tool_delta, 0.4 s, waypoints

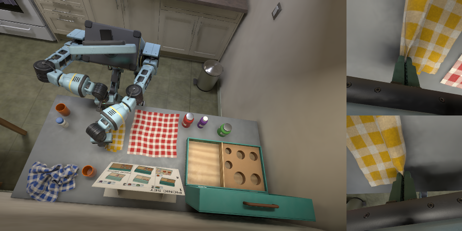R -301 1067 542, 3 100 1, -100 3 -8, 3. L -277 1069 295, 4 100 0, 100 -4 8, 3. Base. Camera 1111, 12 90 43, 99 -13 0

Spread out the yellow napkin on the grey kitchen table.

R500510509497500500502 L500490509502501500497 B500500500
